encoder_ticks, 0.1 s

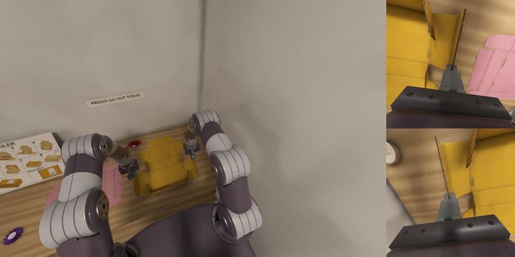R joints -1 38 33 81 -5 27 5, 480 -192 104, 1 -4 -100, 0 100 -4, 2. L joints -1 43 25 87 -4 26 4, 481 186 102, 1 3 -100, 1 100 3, 2. Torso joints 784. Base. Camera 19 -29 863, 66 -24 -71, -35 -94 0
2039,2483,2419,2973,1996,2360,2106,2,2035,2533,2328,3033,2007,2342,2093,2,784,0,0,2048

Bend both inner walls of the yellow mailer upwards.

2045,2485,2422,2976,2047,2349,2049,42,2040,2534,2329,3033,2048,2339,2051,42,784,0,0,2048
